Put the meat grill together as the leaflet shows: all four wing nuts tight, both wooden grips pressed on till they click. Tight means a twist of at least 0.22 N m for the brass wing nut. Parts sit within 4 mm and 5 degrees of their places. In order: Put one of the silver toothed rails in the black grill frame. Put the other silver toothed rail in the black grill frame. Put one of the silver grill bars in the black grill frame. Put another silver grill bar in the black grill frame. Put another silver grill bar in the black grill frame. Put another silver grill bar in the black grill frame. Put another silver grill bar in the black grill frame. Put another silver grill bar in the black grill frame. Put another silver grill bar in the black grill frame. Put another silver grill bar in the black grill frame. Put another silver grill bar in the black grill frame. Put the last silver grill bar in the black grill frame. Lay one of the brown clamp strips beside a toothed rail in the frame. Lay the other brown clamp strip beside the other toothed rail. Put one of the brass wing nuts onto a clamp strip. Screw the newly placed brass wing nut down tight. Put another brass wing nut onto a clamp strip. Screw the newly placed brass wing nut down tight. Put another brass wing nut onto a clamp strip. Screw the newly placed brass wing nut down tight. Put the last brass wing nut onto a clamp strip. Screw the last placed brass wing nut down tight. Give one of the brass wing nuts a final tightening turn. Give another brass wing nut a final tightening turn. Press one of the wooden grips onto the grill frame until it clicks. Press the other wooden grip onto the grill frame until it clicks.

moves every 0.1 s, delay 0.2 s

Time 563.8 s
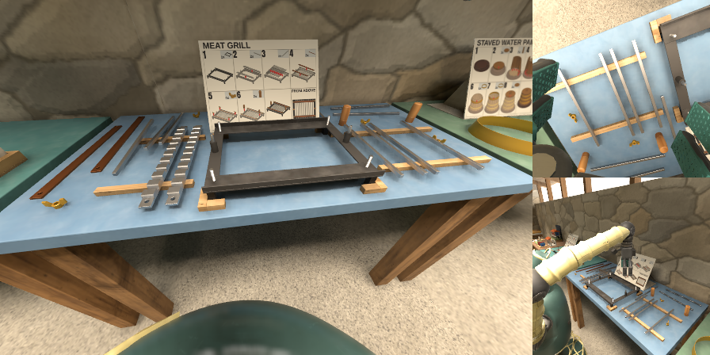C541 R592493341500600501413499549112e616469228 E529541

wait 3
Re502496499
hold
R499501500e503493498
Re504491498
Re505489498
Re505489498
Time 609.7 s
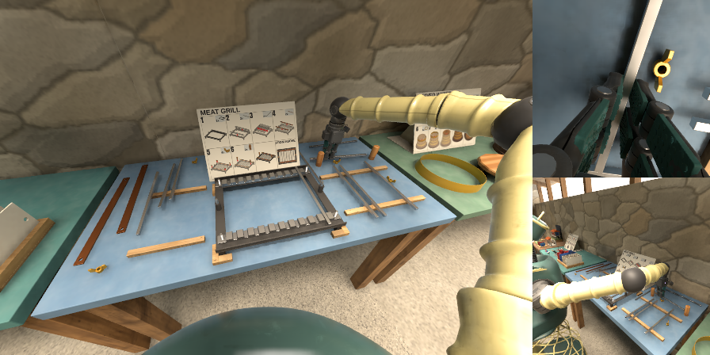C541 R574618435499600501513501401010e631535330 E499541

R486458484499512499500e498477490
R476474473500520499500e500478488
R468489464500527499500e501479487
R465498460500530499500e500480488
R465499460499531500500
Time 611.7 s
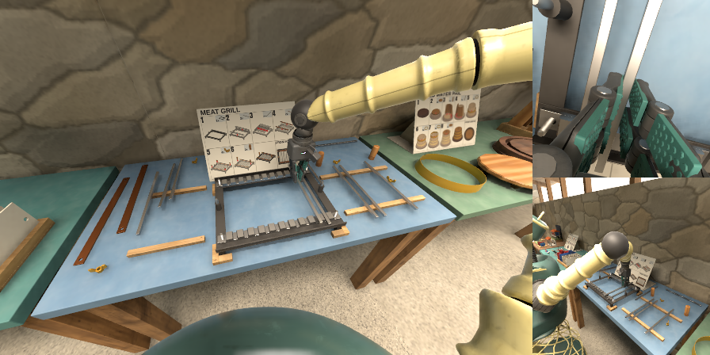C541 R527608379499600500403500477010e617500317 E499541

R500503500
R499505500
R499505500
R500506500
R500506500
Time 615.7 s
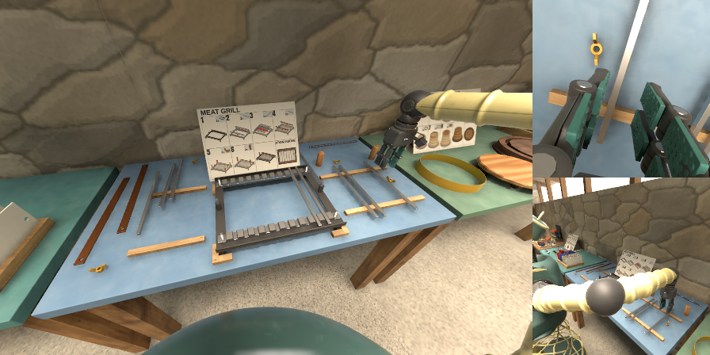C541 R622607400500600501403500477034e660526288 E499541

R501523500
R500525500e502509504
R499521500e502509504
R500516500
R500509500
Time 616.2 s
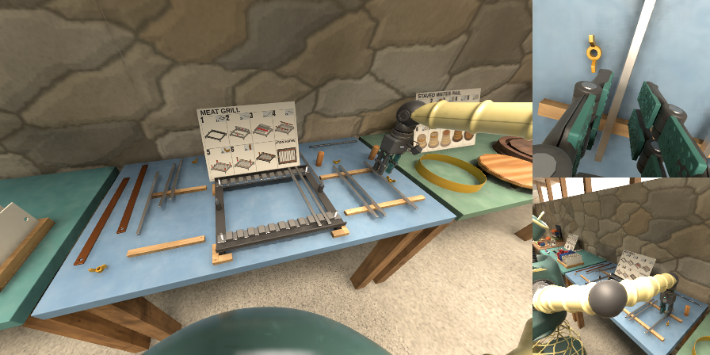C541 R622618400499600500403500477028e661530291 E499541

R499505500
R499502500
hold
R500500499500501500472
hold
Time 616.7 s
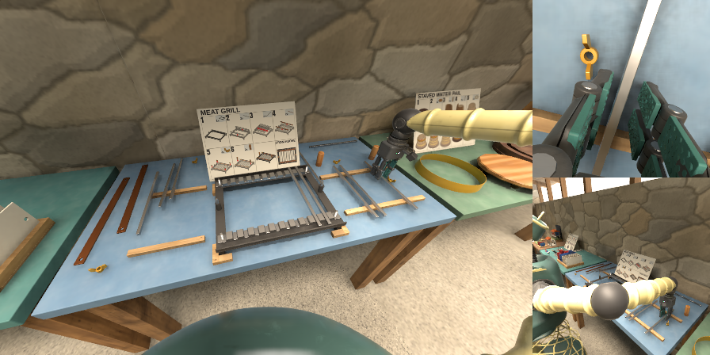C541 R622622401499600500403500477028e661531291 E499541

R499499500
hold
hold
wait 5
R499485499
R498471499
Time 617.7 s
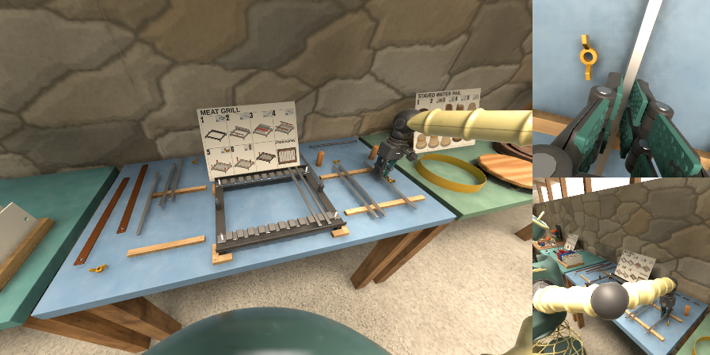C541 R622622401499600500402500478010e661531291 E499541

R494457498e498488493
R487452497e497487494
R474458494
R461469490
R452482488
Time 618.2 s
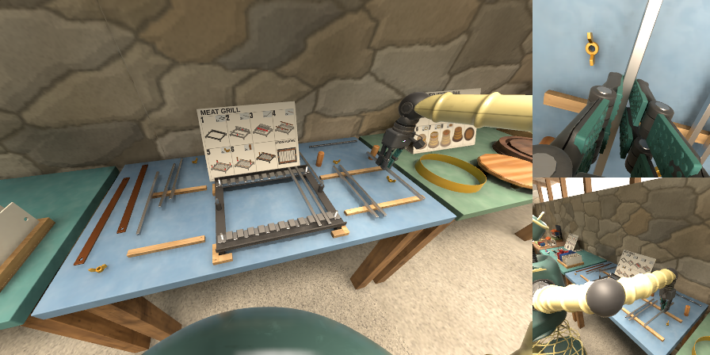C541 R619606400499600501402499478010e660526288 E499541

R448492487e487485508
R448498487e487488511
R447499487e485487512
R447499487e482485513
R447499486e480484514
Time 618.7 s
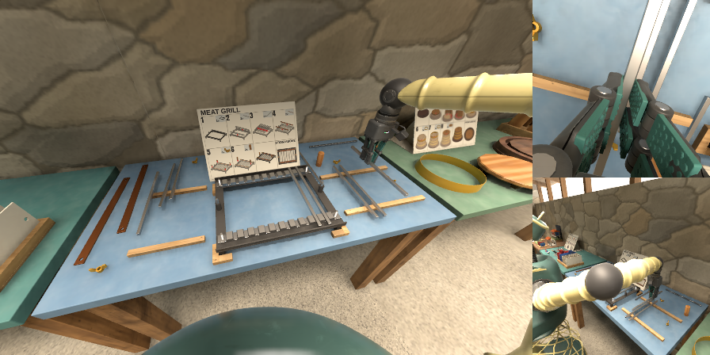C541 R592598393500600501402500478010e651515292 E499541

R447499486e479484515
R447499486e477485516
R447499486e475485517
R447499487e473485518
R447499486e471485518
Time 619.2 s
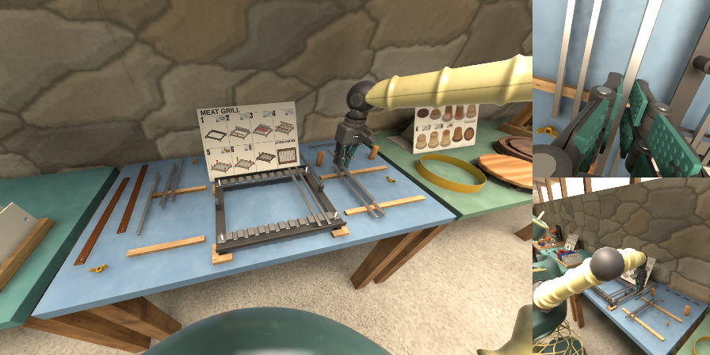C541 R563598385500600501402500478010e639505300 E499541

R447500486e469485518
R447499486e467486518
R448500487e467488519
R452509488e468492520
R460518490e470496520
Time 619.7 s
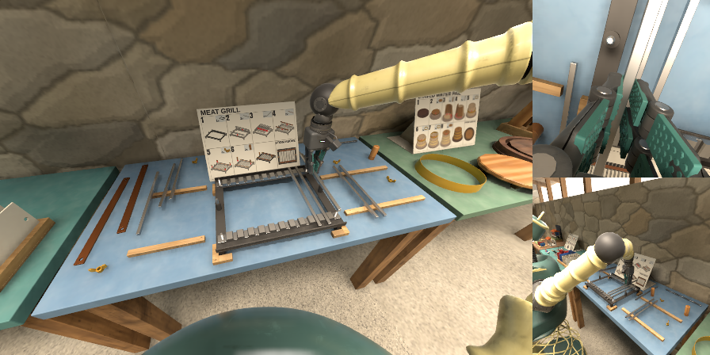C541 R534598377500600500402500478010e622497310 E499541

R476523494e481502517
R490522497e491506513
R498514499
hold
hold
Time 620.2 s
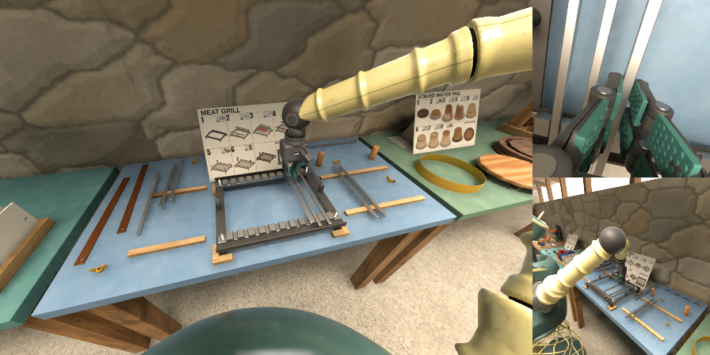C541 R520608374500600500402500478010e612497318 E499541

hold
R500500500
hold
R500500500
R500501500
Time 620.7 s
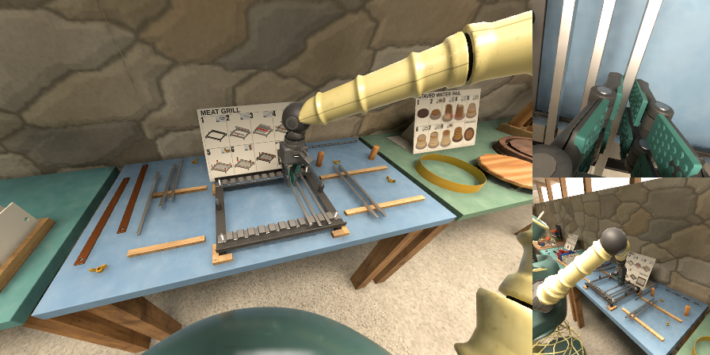C541 R520609374499600500402499478010e612497318 E499541

hold
hold
hold
R500501500
R500503500
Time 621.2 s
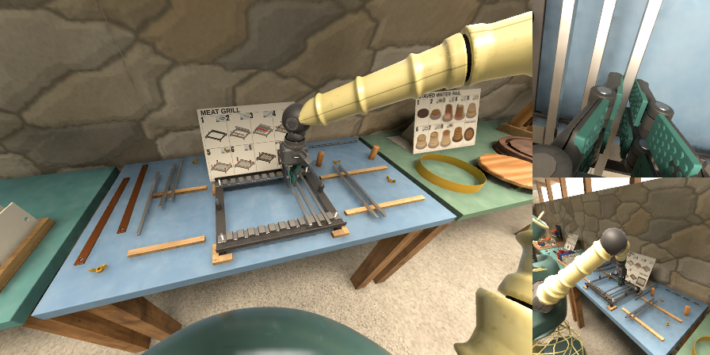C541 R520609374499600500402499478010e612497318 E499541

R500504500
R500504500
R500506500
R500506499
R500505499
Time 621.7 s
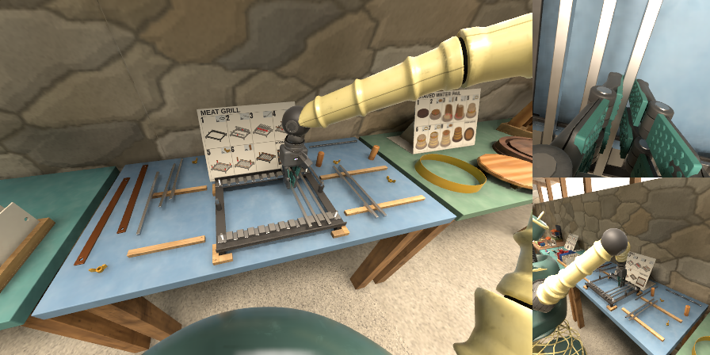C541 R520612374499600500402499478010e612498319 E499541

R500503500
hold
hold
R500501500500500500511
hold
hold
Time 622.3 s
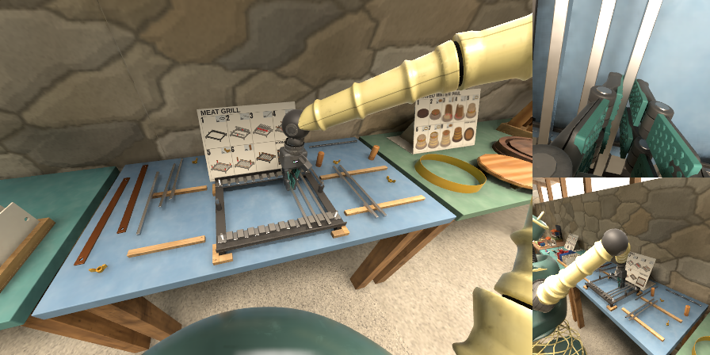C541 R520613374499600500403499478010e611499320 E499541

hold
R499497500
R500486501e503498495
R502474504500498500513e507496491
R509467514500493500500e512499491
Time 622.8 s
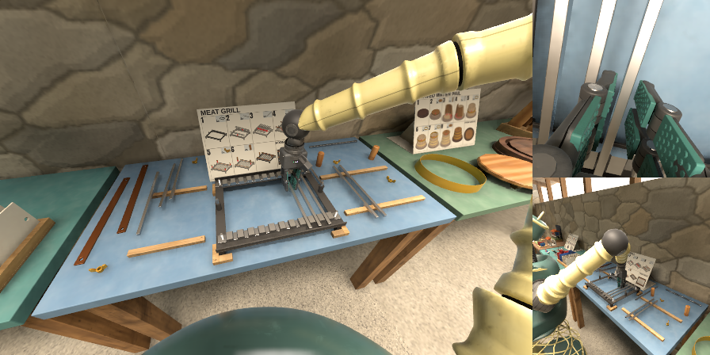C541 R520613374499600500403499478021e612498319 E499541

R517467526500488500500e515505494
R524479538500483500500e516515502
R528492544500480500500e513521509
R530499547500478499500e511524512
R529500547500478499500e508523513
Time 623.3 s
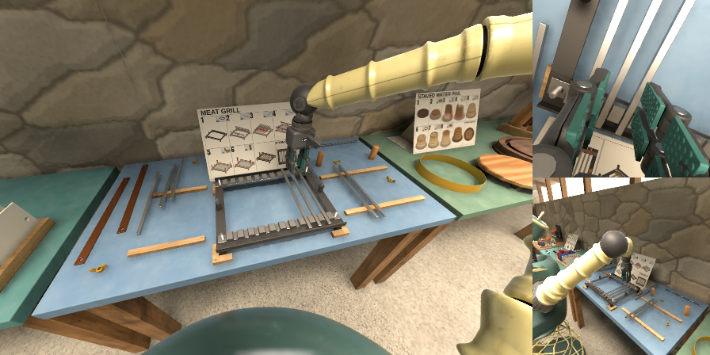C541 R529598387499600500410499457034e620503318 E499541

R529501546500478500500e506522513
R530501546501478500500e505521513
R530501546501478500500e502521514
R529501546501479499500e498520515
R529501547501479499500e496520516
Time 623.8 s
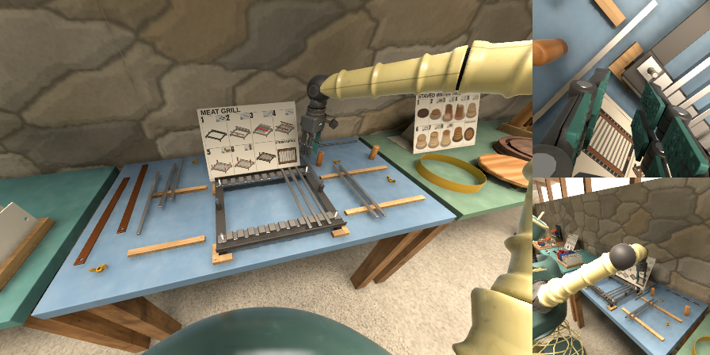C541 R545598413499600499435499424034e623516325 E499541

R529500547501478500500e493520517
R529501546501478500500e491520518
R529501547501478499500e487520519
R529501547501478499500e484520520
R529501546501478500500e481522521
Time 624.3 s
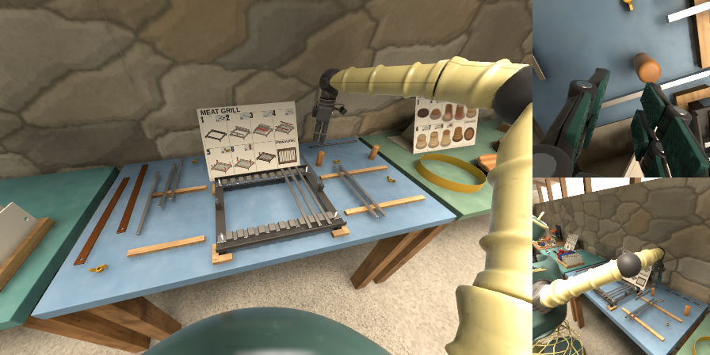C541 R562598439499600499471499404034e618527335 E499541

R530501547502478500500e477523523
R529504546502479499500e473526525
R523514539501482499500
R518526531501486499500
R511530519501491499500
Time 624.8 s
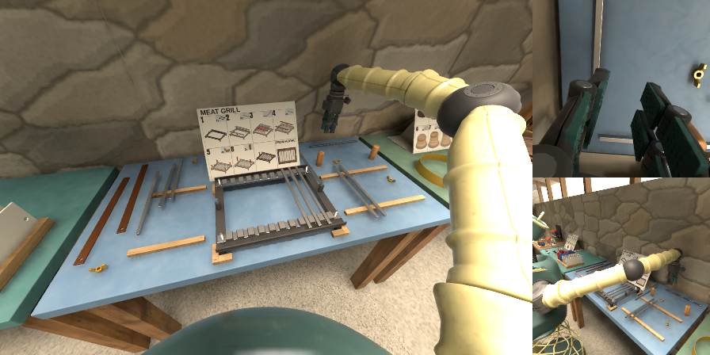C541 R578599464498600500512500401034e605541348 E499541

R504526508
R500515502502499499500
hold
hold
hold
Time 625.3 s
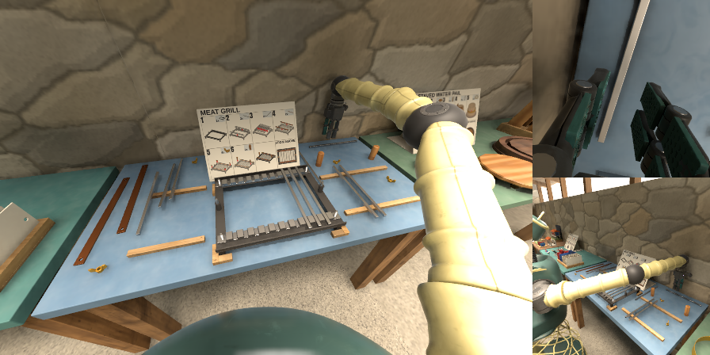C541 R582611471499600500523501403034e601548352 E499541

hold
hold
hold
R500498500
hold
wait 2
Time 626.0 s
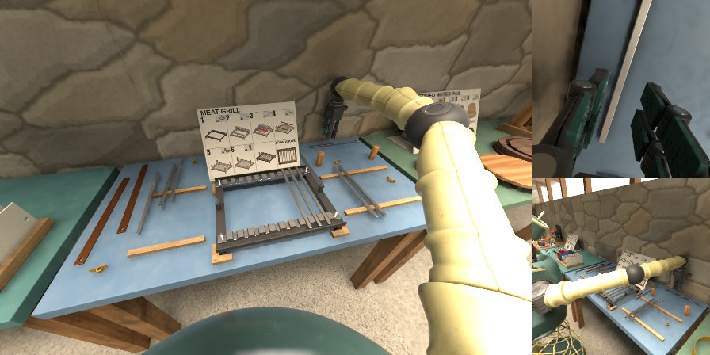C541 R582610471499600501523501403034e601548352 E499541

R500508500
R500517500
R501524501
R501525501
R500521500e502512503
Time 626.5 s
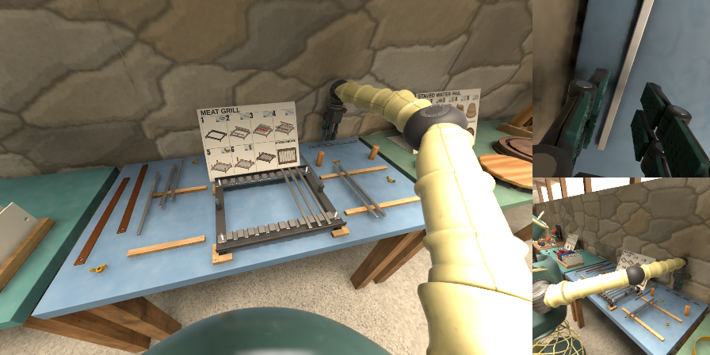C541 R582617472499600501523501403034e601551352 E499541

R499516499e503510502
R500510499e502506502
R500505500
hold
R499500499
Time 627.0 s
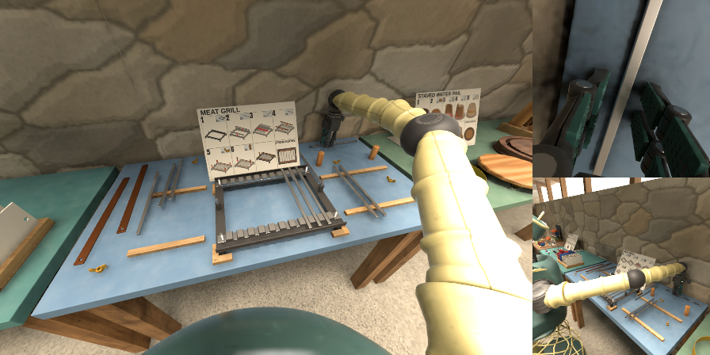C541 R583625472499600501523501403034e602555353 E499541

R499500499500500500466
hold
R500499500
hold
hold
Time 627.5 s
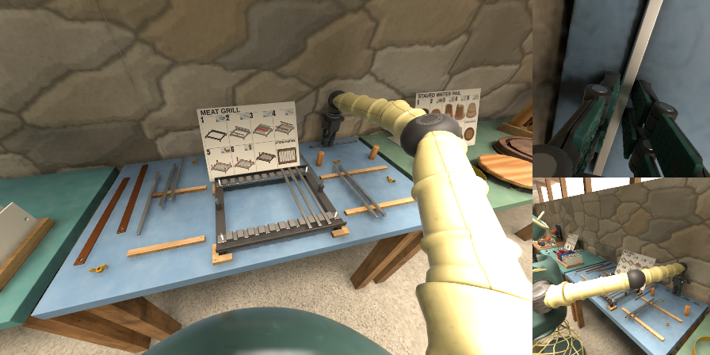C541 R583626472499600501523501403010e602555353 E499541

hold
R499487500
R499473500
R499458498
R497451494
R494452484e512473489
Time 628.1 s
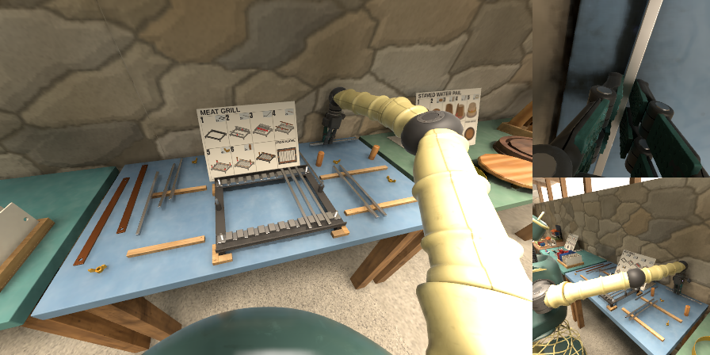C541 R582618472499600501523501403010e602550352 E499541

R490460473
R487473462
R484484455
R482494451e535482472
R482498451e532487474
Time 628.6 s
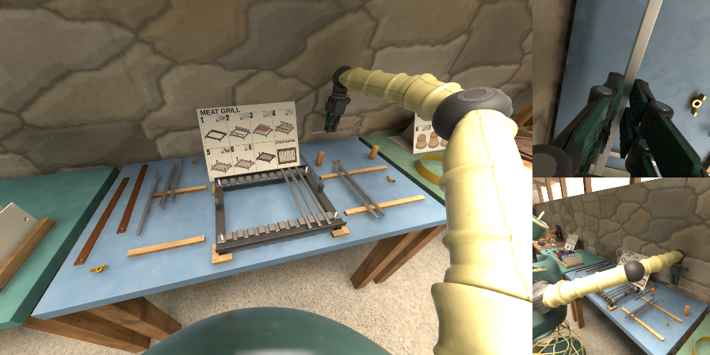C541 R578598458500600502523502403010e615534340 E499541

R482499451e528488475
R482499450499502500500e525488476
R480499451499505500500e521489478
R479499452499508500500e517489480
R477499454499513500500e513488481
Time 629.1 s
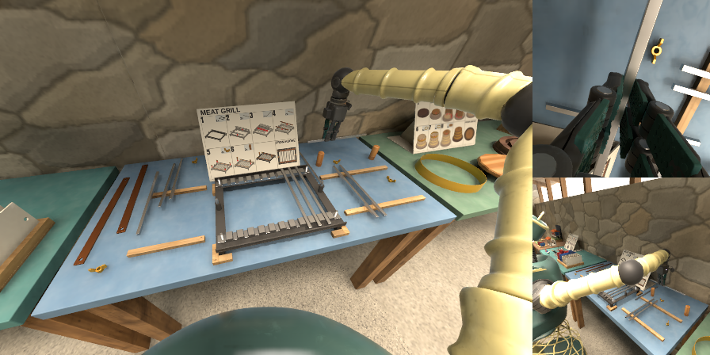C541 R568598431500600502520502402010e631527326 E499541

R475499454499518500500e509487483
R473499455499522500500
R470500457499526500500
R466500461499528500500
R463499465499529500500e489482497
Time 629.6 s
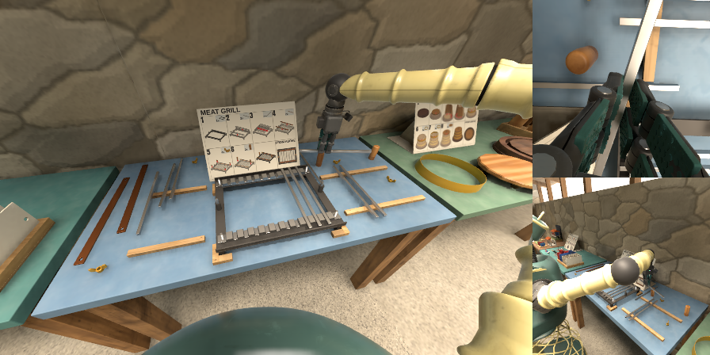C541 R555597406500600501487501401010e635519317 E499541

R461499469499530500500e484482501
R461500472499531500500e479479503
R461499473500531500500e476476502
R460499473500530500500e473476502
R460499473499530500500
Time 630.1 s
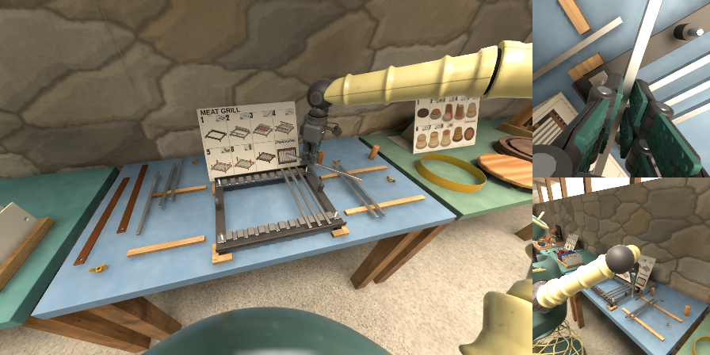C541 R535598388500600500435500424010e626507316 E499541

R461502474499530500500
R465510477500527500500
R471519480500522500500e473488508
R482523488499513501500
R492523496499505501500
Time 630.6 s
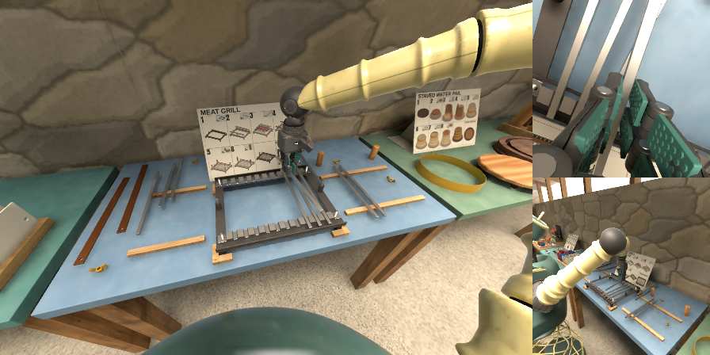C541 R517599375500600501406501466010e612496317 E499541

R498513499
hold
hold
R500500500
hold
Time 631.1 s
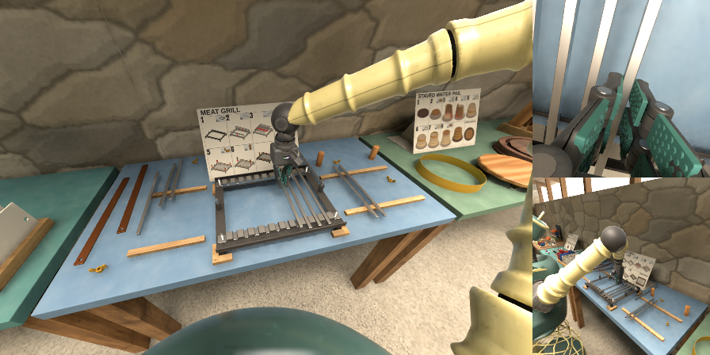C541 R512608372499600500403500477010e607496320 E499541

hold
R499501500499501500500
R499503500
R500504500
R500505500
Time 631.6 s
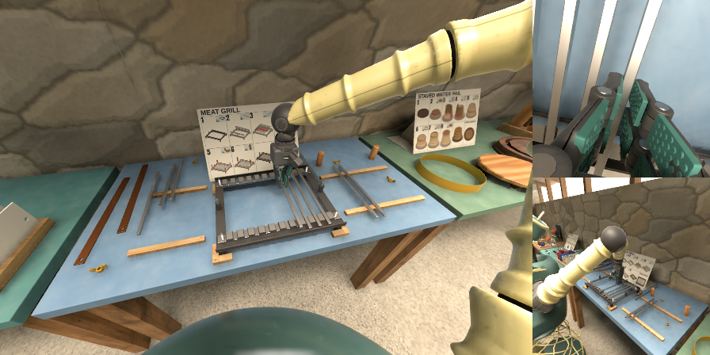C541 R512609372499600500402499478010e606496321 E499541

R499506500
R499506500
R499505500
R499503500501501500500
hold
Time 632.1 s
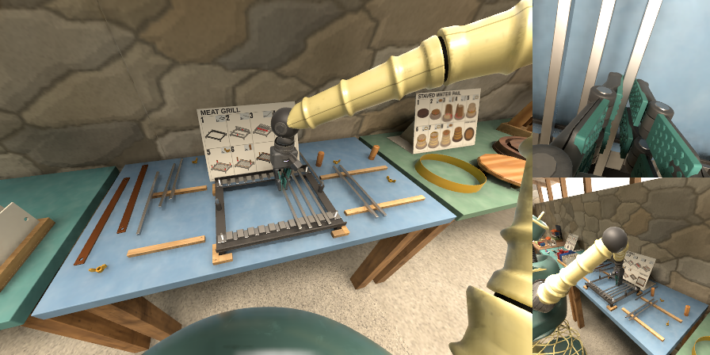C541 R512612372500600499403500477010e605497322 E499541

hold
hold
R500500499500501500511
hold
R499500500
